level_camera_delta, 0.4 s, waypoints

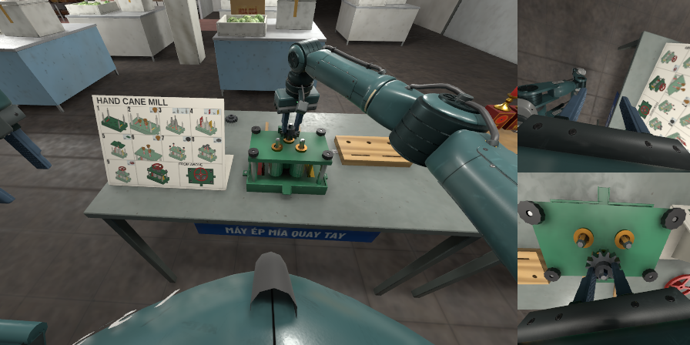R 99 344 533, -3 99 15, -98 0 -21, 29. L -367 225 208, -1 100 0, 3 0 100, 60. Base. Head 3 46. Camera 1343, 0 72 70, 100 0 0

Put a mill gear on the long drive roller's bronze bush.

R499510500500500500471 L500500500
